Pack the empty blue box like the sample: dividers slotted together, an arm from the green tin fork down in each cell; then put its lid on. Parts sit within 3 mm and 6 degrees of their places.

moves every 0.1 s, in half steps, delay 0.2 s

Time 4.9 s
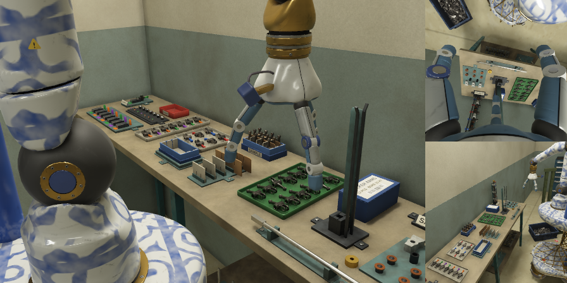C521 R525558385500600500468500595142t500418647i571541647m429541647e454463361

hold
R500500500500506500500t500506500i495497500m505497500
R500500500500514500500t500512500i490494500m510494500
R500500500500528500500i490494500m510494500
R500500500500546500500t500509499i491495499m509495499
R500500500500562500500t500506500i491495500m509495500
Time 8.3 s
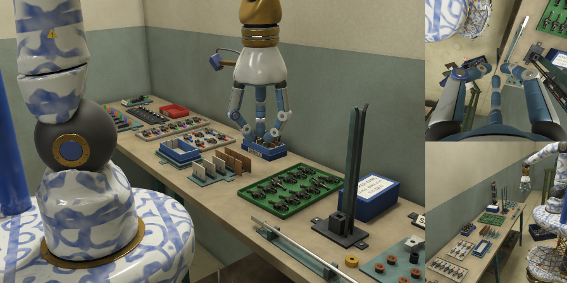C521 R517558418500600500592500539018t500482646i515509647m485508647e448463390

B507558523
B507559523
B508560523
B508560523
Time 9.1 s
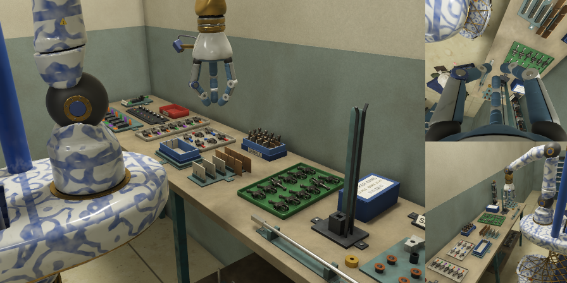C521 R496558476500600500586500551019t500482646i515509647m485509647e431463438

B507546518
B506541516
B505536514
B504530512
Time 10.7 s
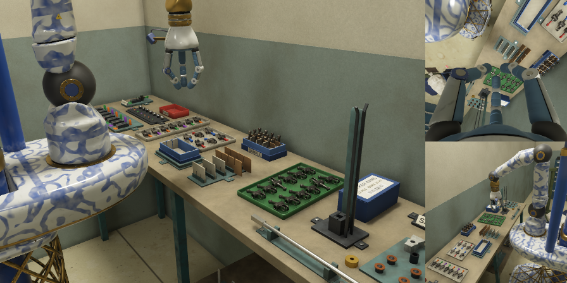C521 R479559511500600500581500558019t500482646i515509647m485509647e419463469

R532552521
R539564525
R547574529
R550578532
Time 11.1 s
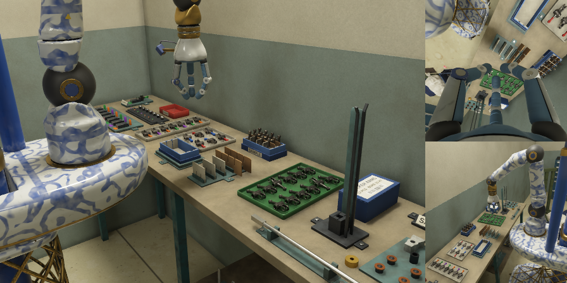C521 R486570516500600500581500558019t500482646i515509647m485509647e431464474

R550580532501498499500
R550580532
R550580532
R550578532
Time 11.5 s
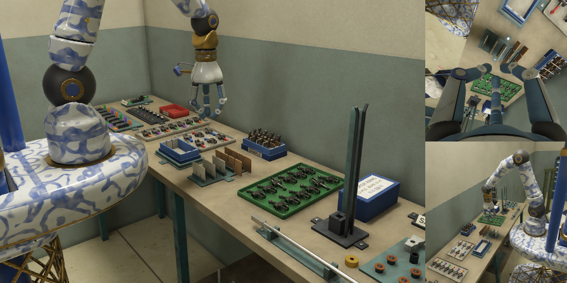C521 R496587523500600500581501559019t500482646i515509647m485509647e450471483

R547574529
R535566521501498499500
R522558515
R510544507
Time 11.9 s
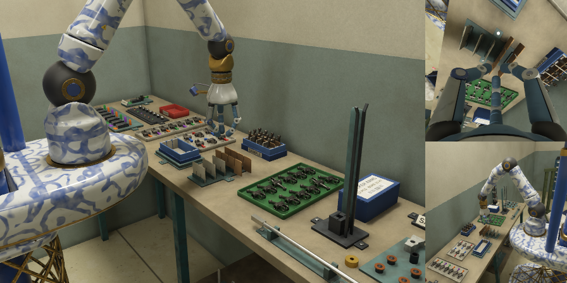C521 R506603528499600500581501559019t500482646i515509647m485509647e464481492

R501532501
R500516500
hold
hold
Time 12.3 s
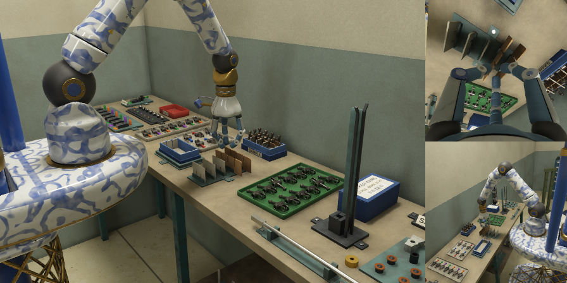C521 R507610529500600500580500559019t500482646i515509647m485509647e468485495

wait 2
R501512499500502500500
R506526497500504500500
R506534497500504500500
R503534497
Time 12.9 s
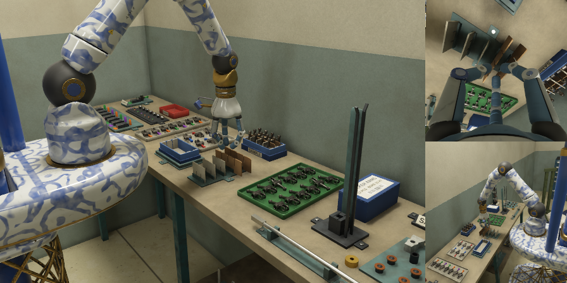C521 R507612529500600500581500559019t500482646i515509647m485509647e470487495

R501530499500502500500
R501524499
hold
R500502500
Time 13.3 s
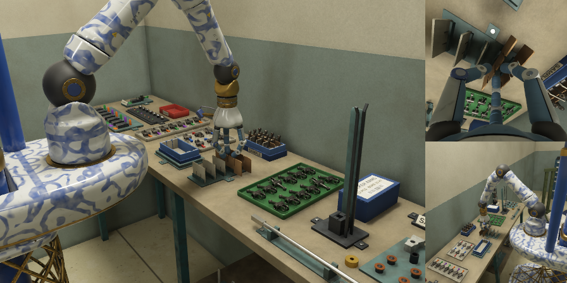C521 R508619529500600500582500557019t500482646i515509647m485509647e473490498

hold
R500500500
Rt500502500i498499500m502499500
Rt500505500i496498500m504497500
hold
